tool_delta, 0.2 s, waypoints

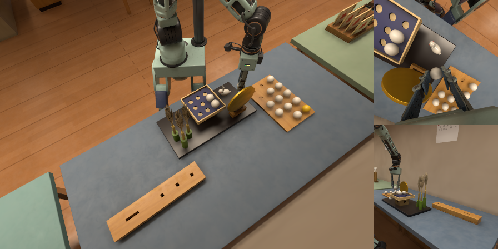R 193 637 540, 1 100 1, 22 -1 98, 35. Base. Camera 772, -7 88 47, 100 8 0

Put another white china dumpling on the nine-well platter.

R535463480501501499496 B500500500
